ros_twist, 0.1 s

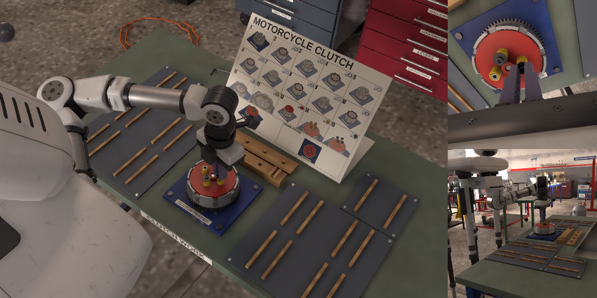R 597 -25 102, 0 0 -100, -16 -99 0, 8. Base. Camera 34 -474 1026, 51 40 -76, 62 -79 0

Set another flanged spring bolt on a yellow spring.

twist: {linear: {x: 0.000, y: -0.003, z: -0.002}, angular: {x: -0.01, y: 0.00, z: -2.05}}
gripper: {position: 0.000}
cmd_vel: {linear: {x: 0.000, y: 0.000}, angular: {z: 0.00}}
